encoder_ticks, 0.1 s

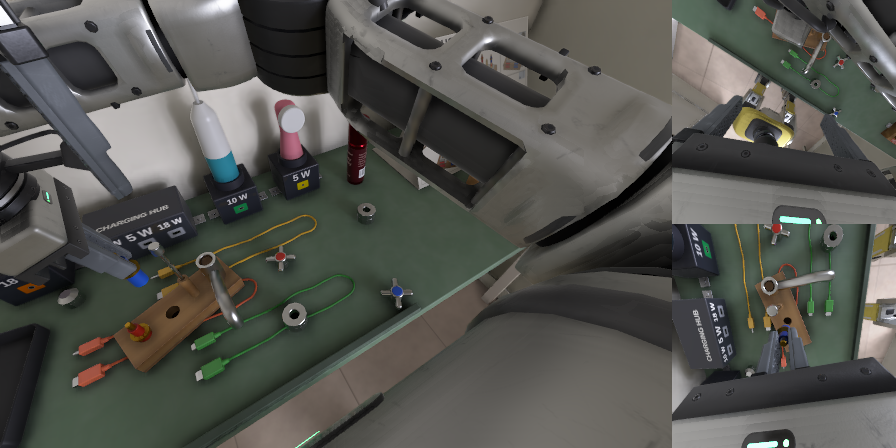R joints 102 -12 -98 72 -79 96 164, 394 98 176, 3 -21 -98, -99 -15 0, 13. L joints 128 30 -81 117 -48 98 -67, 260 70 358, 0 0 -100, 34 -94 0, 110. Torso joints 476. Base. Head -30 50. Camera 106 -39 463, 55 -32 -77, -51 -86 0
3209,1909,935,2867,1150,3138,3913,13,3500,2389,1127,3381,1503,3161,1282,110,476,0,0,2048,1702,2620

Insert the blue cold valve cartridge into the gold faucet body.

3275,1945,963,2878,1197,3176,3877,0,3500,2389,1127,3382,1503,3160,1283,110,477,0,0,2048,1702,2619
